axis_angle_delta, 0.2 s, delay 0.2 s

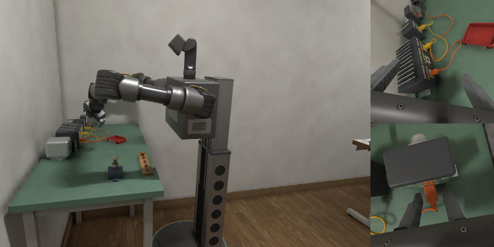R 594 -639 891, 44 -1 -90, -1 -100 1, 36. L 538 -182 1040, 17 -78 -60, -65 37 -67, 110. Base. Camera 434 1203 1362, -29 -93 -25, -96 29 5

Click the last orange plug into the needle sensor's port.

right position: -1.7 0.1 2.1; rotation: 0.32 -0.58 0.75 0.1
left position: 0.0 0.1 0.1
base: 0.0 0.0 0.0
